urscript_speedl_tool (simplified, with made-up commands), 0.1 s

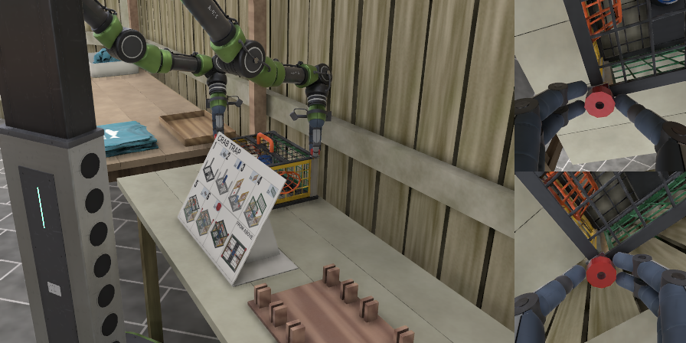R 186 629 1705, 0 100 3, 6 -3 100, 29, tips 0 -24 146, 12 22 146, -12 23 146. L -136 630 1862, -1 100 2, 12 2 -99, 28, tips 0 23 145, 12 -22 146, -12 -22 146. Base. Camera 1582, 0 38 92, 100 0 0

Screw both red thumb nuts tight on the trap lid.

right: speedl(in_tool([0.000, -0.001, -0.005, 0.02, 0.03, -2.10]), a=5)
right: rq_move(190)
right: set_thumb([0.000, 0.000, 0.000])
right: set_index([0.000, 0.000, 0.000])
right: set_middle([0.000, 0.000, 0.000])
left: speedl(in_tool([0.004, 0.001, -0.003, 0.05, 0.00, -1.72]), a=5)
left: rq_move(193)
left: set_thumb([0.000, 0.000, 0.000])
left: set_index([0.000, 0.000, 0.000])
left: set_middle([0.000, -0.011, 0.000])
set_base([0.000, 0.000, 0.00])
